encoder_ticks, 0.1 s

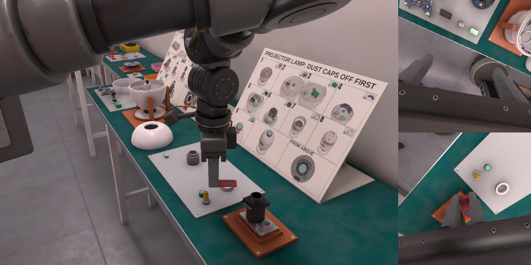R joints 107 38 -124 124 -63 -2 32, 433 -271 917, 0 0 -100, 65 76 0, 17. L joints -51 132 41 88 -72 25 124, 529 482 1053, 0 0 -100, 0 -100 0, 110. Torso joints 748. Camera 47 -710 1315, 56 70 -45, 78 -63 -2
3267,2479,632,3458,1333,2030,2415,17,1465,3552,2510,3053,1228,2337,3453,110,748

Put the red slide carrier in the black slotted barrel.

3274,2578,621,3504,1309,2006,2116,0,1464,3551,2509,3053,1229,2336,3453,110,748
